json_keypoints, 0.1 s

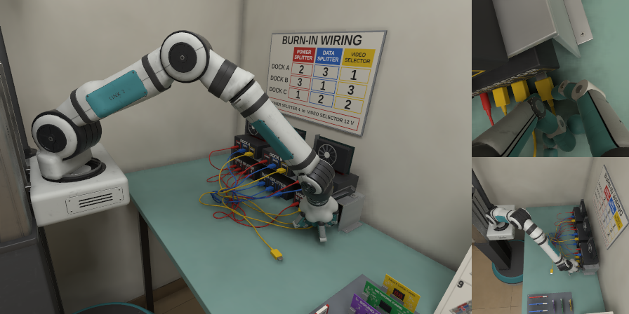R 666 -343 823, 52 19 -83, -82 -17 -55, 39, tips 0 28 99, 10 2 144, 16 22 108, -16 22 108, -21 -3 148. Base. Camera 16 -758 1305, 56 75 -36, 81 -58 6
{"arm": {"points": [603.9, -366.4, 922.6, 690.1, -338.0, 838.7, 641.8, -348.2, 806.4], "thumb": [0.0, 28.4, 99.5], "index": [10.1, 2.1, 143.7], "middle": [15.8, 22.1, 108.2], "ring": [-15.7, 21.9, 108.1], "little": [-20.7, -3.4, 148.1]}, "base": [0.0, 0.0, 0.000]}

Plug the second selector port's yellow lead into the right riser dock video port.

{"arm": {"points": [606.8, -366.1, 922.4, 692.7, -337.8, 838.4, 644.9, -347.8, 806.4], "thumb": [0.0, 27.8, 99.8], "index": [-7.3, 0.7, 133.1], "middle": [15.7, 22.1, 108.2], "ring": [-16.0, 21.6, 108.2], "little": [-1.6, -0.7, 137.6]}, "base": [0.1, 0.0, 0.000]}
